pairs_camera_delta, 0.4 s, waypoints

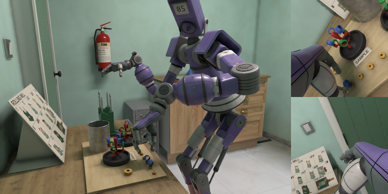R -209 -143 1326, -22 67 -71, -98 -17 14, 96, tips 15 -12 123, 21 106 124, 4 106 125, -13 107 122. L 0 192 791, 13 99 -11, 96 -9 27, 21, tips 16 -22 124, 15 -71 125, 6 -43 74, -10 -40 66. Base. Camera 1224, -3 -98 -22

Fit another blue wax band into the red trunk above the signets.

R: position x=+0 y=+0 z=+0 thumb thumb_x=+0 thumb_y=+0 thumb_z=+0 ring ring_x=+0 ring_y=+0 ring_z=+0 | L: position x=+3 y=+11 z=-1 rotation rx=-0.1 ry=-0.5 rz=-0.1 grip=-5 thumb thumb_x=+0 thumb_y=-4 thumb_z=+0 index index_x=+0 index_y=+4 index_z=+0 middle middle_x=+0 middle_y=+0 middle_z=+0 ring ring_x=+0 ring_y=+0 ring_z=+0 | base forward=+0 left=+0 turn_left=+0.0
